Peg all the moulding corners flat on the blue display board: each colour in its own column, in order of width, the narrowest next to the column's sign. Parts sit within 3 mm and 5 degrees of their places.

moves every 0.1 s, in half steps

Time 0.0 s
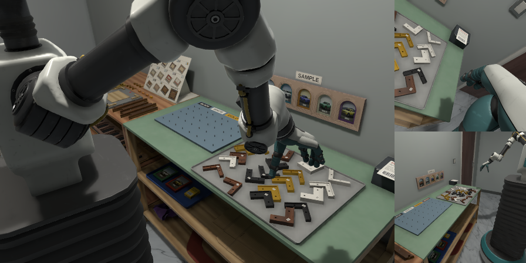C528 R553607405500600500589500546096t515488623i521606624m504606625r487607622l472604602e504500344

R497496500
hold
Ri501500500r500489501l500498501
Ri502500500m501500500r500458494l502476507
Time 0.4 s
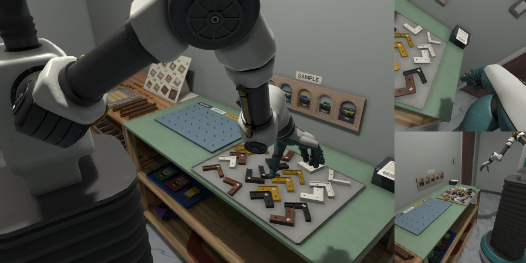C528 R553606404500600500589500546096t515488623i522605624m504606625r487598623l472602604e504500343

Rm502500500r502437467l506446496
Rm502500500r503452448l507440467
Ri501500500l505464455
Rl501491466
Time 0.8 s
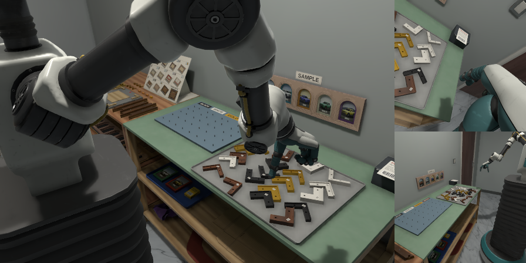C528 R553606404500600500589500546096t515488623i523605624m506606625r490540572l479537569e504500343

Rl500501485
Rr500500498l500501496
R498502503r500500496l500501498
R498512503r500500498e502516497
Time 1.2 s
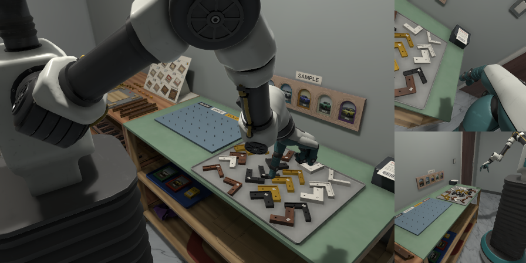C528 R553607405500600500589500546096t515488623i524605624m506606625r490540568l478539560e504501344

R496524502r500500498e502530494
R497538500e502546491
R499546502e505552494
R499552502r500500499e505554496
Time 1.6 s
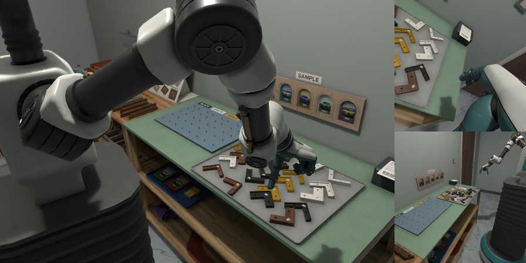C528 R553616405500600500589500546096t515488623i524605624m506606625r490540567l478539560e505508344

R499544502e504550495
R497538500e503546492
R496532502e502540491
R496532502e502540491
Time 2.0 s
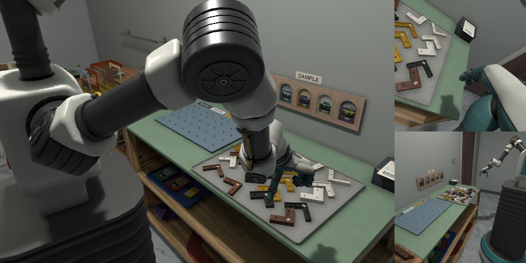C528 R553625405500600500589500546096t515488623i524605624m506606625r490540566l478539560e506517343

R496536502e503544492
R497536500e503544492
R499530502e502540491
R499530502e502540491
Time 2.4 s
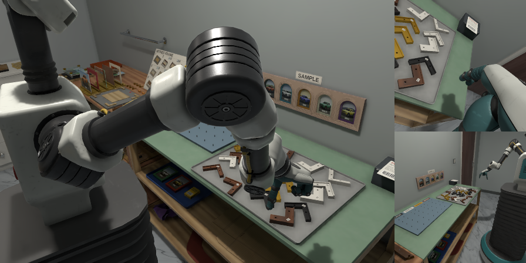C528 R554633405500600500589500546096t515488623i524605624m506606625r490540566l478539560e507525343

R497536500e503546492
R497534500e503544490
R497534500e503544490
R496534502e503544490
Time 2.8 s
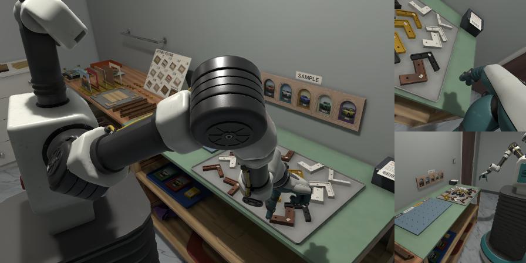C528 R553641405500600500589500546096t515488623i524605624m506606625r490540566l478539560e508534341

R496532502e503544490
R497528500e500542487
R497520500e498538483
Re495526486
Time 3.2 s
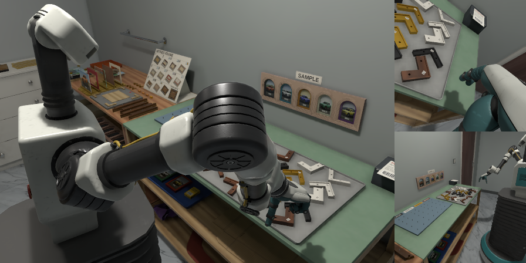C528 R553646405500600500589500546096t515488623i524605624m506606625r490540566l478539560e508542339

hold
hold
hold
hold
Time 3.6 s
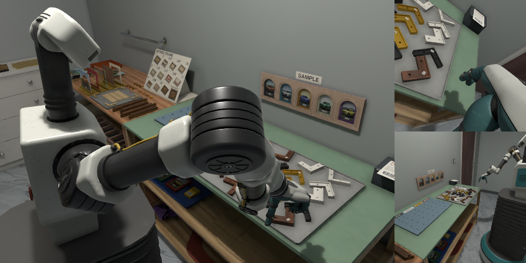C528 R553646405500600500589500546096t515488623i524605624m506606625r490540566l478539560e507542339

R499498502
R499498502 B502502503
B508511514
B516522528
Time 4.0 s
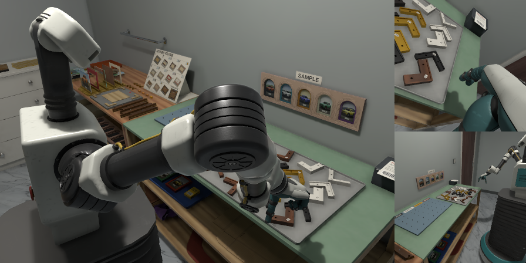C528 R554646410500600501588500548096t515488623i524605624m506606625r490540566l478539560e509542342

B520528536
B518525532
B510513516
hold
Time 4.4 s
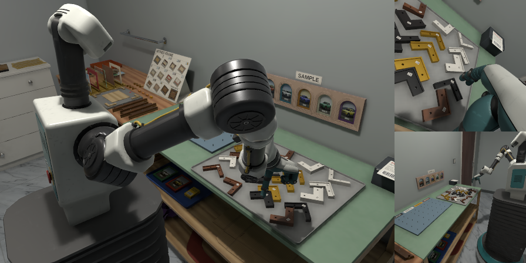C528 R555646434500600499584501555096t515488623i524605624m506606625r490540566l478539560e515542362

hold
hold
hold
hold
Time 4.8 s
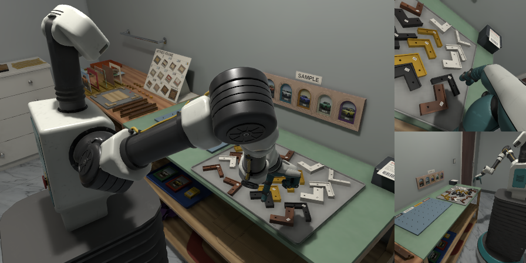C528 R555646430500600500584500554096t515488623i524605624m506606625r490540566l478539560e515543360

hold
hold
hold
hold
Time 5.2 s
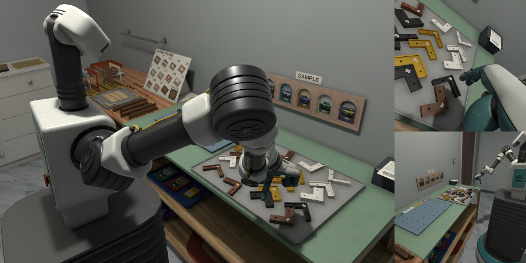C528 R555646431500600500584500554096t515488623i524605624m506606625r490540566l478539560e515542361

hold
hold
R499496502
R503492500503502500500
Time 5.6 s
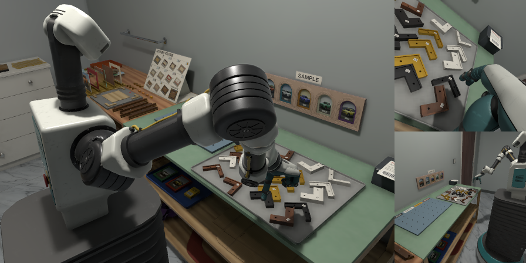C528 R555646431500600500584500554096t515488623i524605624m506606625r490540566l478539560e515542361

R507490498504504498500
R511486496507504498500
R515484494507506498500
R518480493508508499500
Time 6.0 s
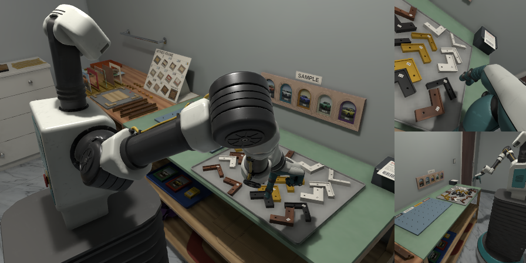C528 R558644430501600505586497551096t515488623i524605624m506606625r490540566l478539560e514544357

R520478490511508499500
R524476488514510498500
R527474485515512497500
R529472485515512497500
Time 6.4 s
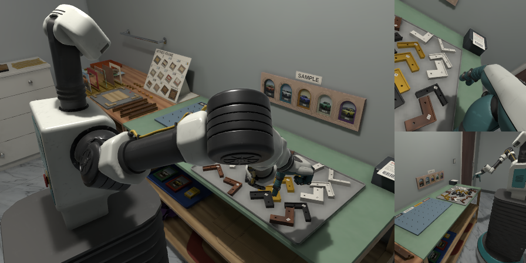C528 R563639427503599514589491544096t515488623i524605624m506606625r490540566l478539560e513547349

R529470482518514496500
R533468480520514497500
R534468476522516497500
R536470472522516497500
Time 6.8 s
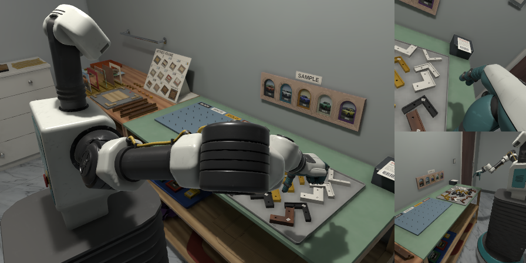C528 R571633423507596528593484533096t515488623i524605624m506606625r490540566l478539560e510554339

R535472471522518497500
R537470468525518497500
R536472467527518498500
R532476464528518499500
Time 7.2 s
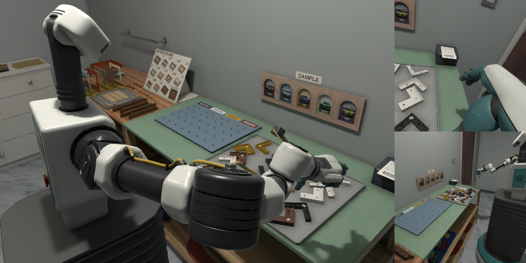C528 R579628417513589543596478517096t515488623i524605624m506606625r490540566l478539560e506565329

R532478464528520499500
R532482464531520499500
R532486464531518499500
R528494466533518500500
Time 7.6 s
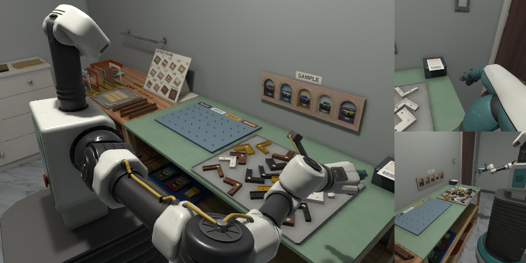C528 R586625410520578559597476499096t515488623i524605624m506606625r490540566l478539560e501581321

R526498469533518503500
R524502473535518504500e473606492
R523506477535518504500e473612502
R521512483535518504500e476612512
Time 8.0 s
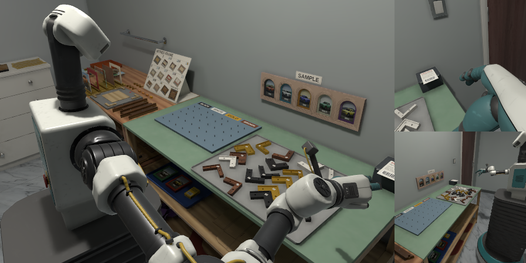C528 R592625405526562574596481481096t515488623i524605624m506606625r490540566l478539560e496601319

R520516487536516505500e479606521
R518520496536514505500e480602533
R517524501534514506500e483600542
R518528506531514506500
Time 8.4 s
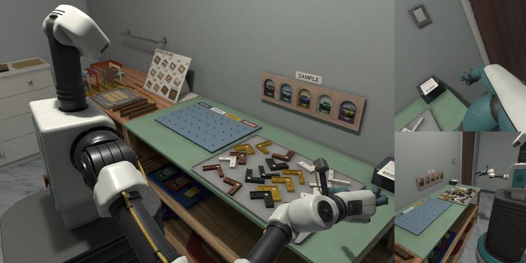C528 R596630404532544584594491468096t515488623i524605624m506606625r490540566l478539560e492622325

R523528510526516505500
R525536514522516504500
R529540518515516504500
R531544522506518505500
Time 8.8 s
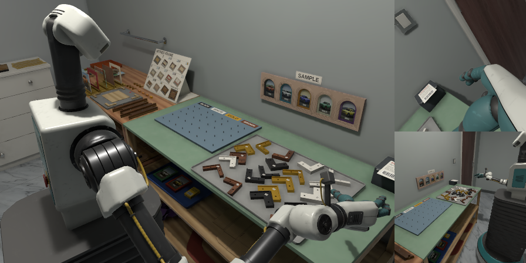C528 R602637407540533585591500458096t515488623i524605624m506606625r490540566l478539560e490640340

R532548527497518508500
R532552534488518509500
R528554542484514511500
R521554554480512513500
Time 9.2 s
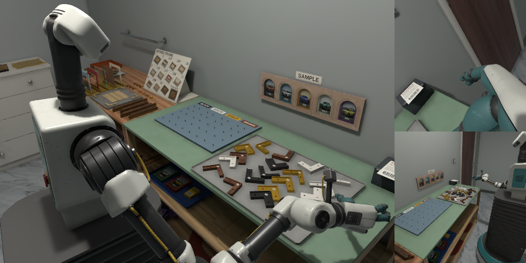C528 R609649414546542578585502448096t515488623i524605624m506606625r490540566l478539560e492651361

R516550565479508514500
R509544577478504516500
R501538584477500517500
R493530591477498517500
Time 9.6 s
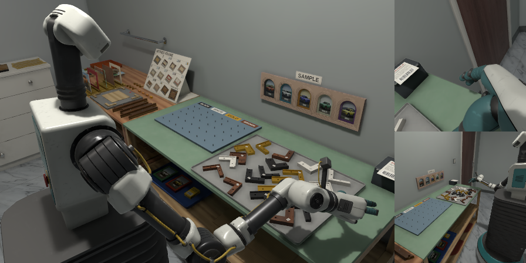C528 R611660430542559569584503446096t515488623i524605624m506606625r490540566l478539560e495653384

R487522596474496518500
R481514597472492516500
R475506592469488517500
R471500584464486518500
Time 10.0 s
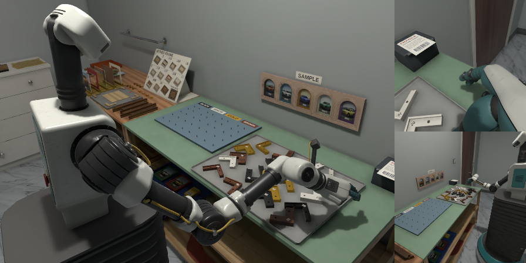C528 R607664449530577557587503450096t515488623i524605624m506606625r490540566l478539560e497649405

R471492571459486517500
R469488557457488517500
R471484538458488516500
R471480525458490516500
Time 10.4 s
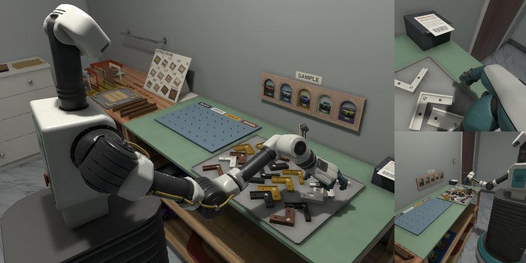C528 R601662458516593533591500458096t515488623i524605624m506606625r490540566l478539560e499641420

R475478513460490512500
R477476507463492512500
R479478501467494510500
R482478501474496508500
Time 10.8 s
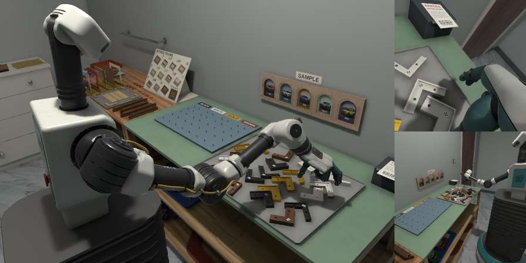C528 R596659458507599510593497463096t515488623i524605624m506606625r490540566l478539560e500634428

R484482498480496507500
R488482499484496505500
R490486500489498504500
R493490500493500502500
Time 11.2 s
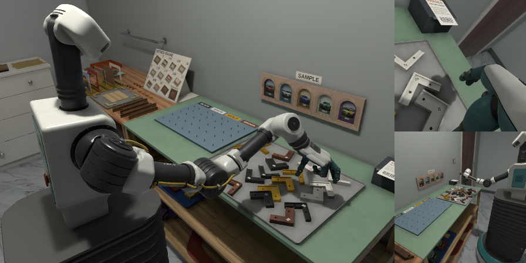C528 R594656458503600500594497465096t515488623i524605624m506606625r490540566l478539560e501631430

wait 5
R496494502
hold
hold
hold
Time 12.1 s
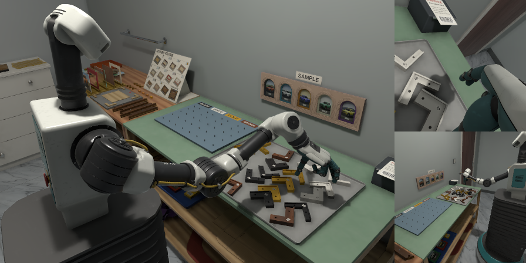C528 R594656458503600499594497465096t515488623i524605624m506606625r490540566l478539560e501630431

R496516499t500510501i500492501m500490500
R496536499
R496554499i500493501m500495500
R497552500t500503500i500498500m500499500
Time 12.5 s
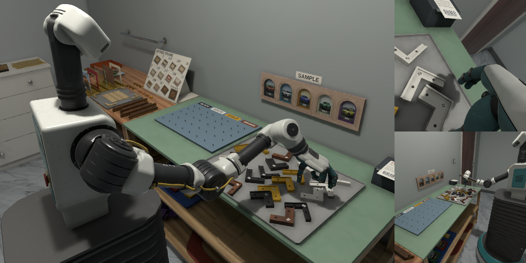C528 R594664458502600499594497465084t515498624i524597626m506598625r490540566l478539560e500632430

R496544499t500501500m500498500
R497528500m500498500
R497516500t500499500
R497510500
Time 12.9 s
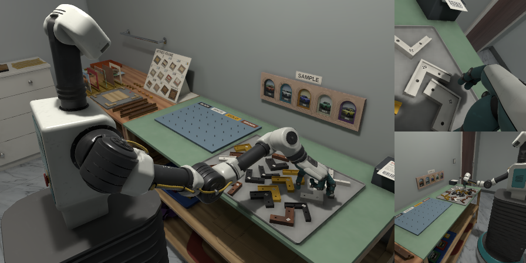C528 R593670458503600499594497465083t515498624i524596625m506596625r490540566l478539560e499634429

hold
hold
hold
R497506500
R496516502501498498500
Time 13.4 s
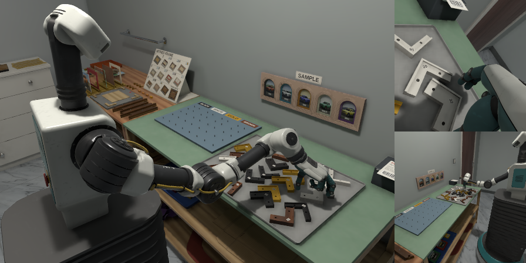C528 R594671458503600499594497465084t515497624i524596625m506596625r490540566l478539560e499634429

R496524502
R499522502
R498518499
R497514500t500506500i500495500m500495500
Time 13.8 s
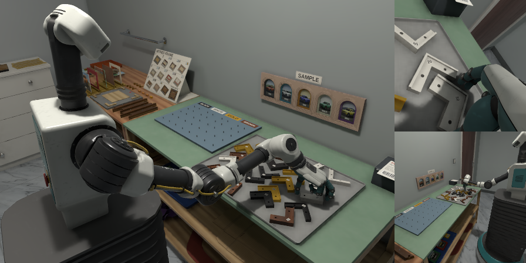C528 R594676458503600499594497466084t515497624i524596625m506596625r490540566l478539560e498636428

R497510500
R497506500t500506500i500495500m500495500
Rt500506500i500495500m500495500
Rt500501500i500495500m500499500
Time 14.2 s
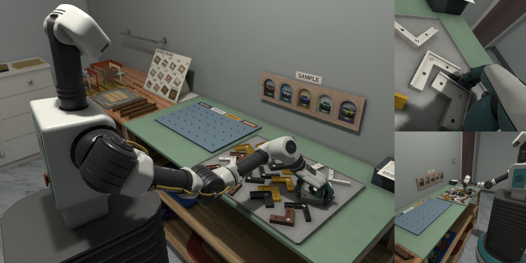C528 R594678458503600499594497466072t515503624i524590625m506590625r490540566l478539560e498636428

Rt500508501i500497501m500497500l501500499
Rt501522499i499491500m500491499r500500498l501500498
Rt502536496i499485500m500484498r500500497l501500497
Rt502537494i499482499m500482497r500500497
Rt502537494i499481499m500481497r500500497l500500497
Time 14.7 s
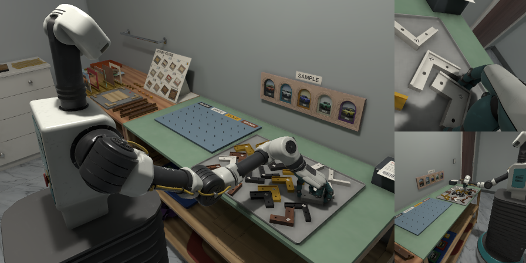C528 R594679458503600499594497466069t515506624i524590625m506590625r490540563l479539557e498636428

Rr500500497
Rr500500497l500500498
R497490500r500500497l500501498
R497478500
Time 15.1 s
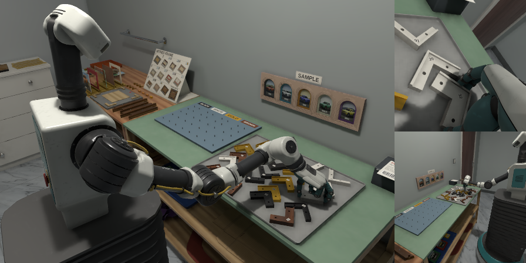C528 R594678458503600499594497466069t515506625i524590625m507590625r490540560l479540554e498636428

R497458500t503536494r500501498l500501498
R497438500
R497442500
R497466500r499501499l500501498
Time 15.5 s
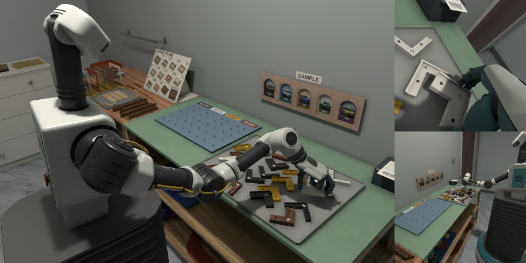C528 R594669458503600500594497466069t515506625i524590625m507590625r491540558l478541552e498635429

hold
hold
Rr500501499
hold
B500501506
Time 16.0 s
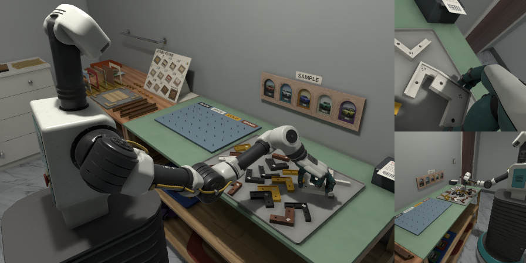C528 R594668458503600499594497466069t515506625i524590625m507590625r490542556l478542551e499634429

B501503516
B502506529
B502508540
B502510551
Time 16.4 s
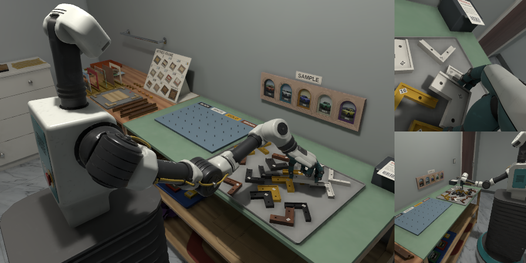C528 R588668477503600500597497475069t515506625i524590625m507590625r490542556l478542551e497634437

B502511559
B503513567
B503514573
B503515580
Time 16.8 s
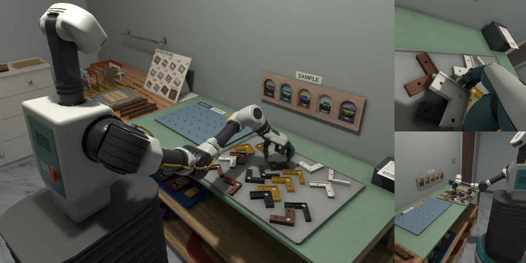C528 R571668515503600500600497494069t515506625i524590625m507590625r490542556l478542551e490634457

B503515581
B503516583
B503516582
B503515577
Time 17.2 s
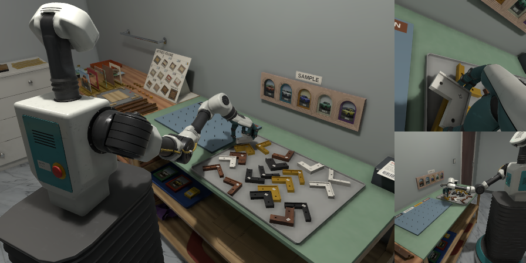C528 R541668555503600501598497518069t515506625i524590625m507590625r490542556l478542551e476634479

B503514572
B503512566
B502511559
R498496499 B502509549
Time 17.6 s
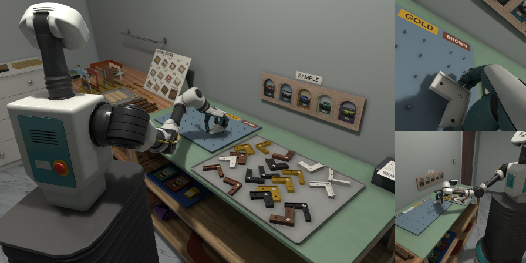C528 R513668580503600501594497535069t515506625i524590625m507590625r490542556l478542551e461634495

B501508539
B501505526
B501503514
hold
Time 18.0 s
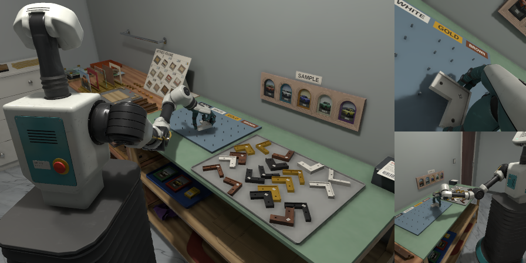C528 R501668588503600502591497542069t515506625i524590625m507590625r490542556l478542551e454634500

hold
hold
hold
hold
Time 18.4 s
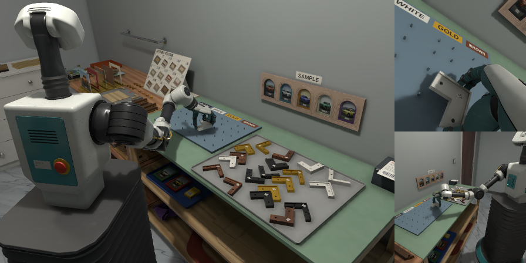C528 R501668588503600502591497541069t515506625i524590625m507590625r490542556l478542551e454634501

R491496505500492500500
R485496513500482500500
R477496523500470500500
R470496530500462500500
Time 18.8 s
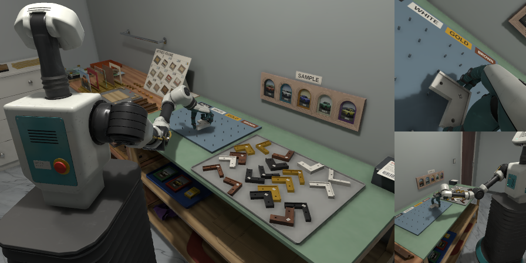C528 R498668591502600502584497554069t515506625i524590625m507590625r490542556l478542551e453634501

R466496532500458500500
R463496532501458498500
R462496529501460498500
R462496529500460500500
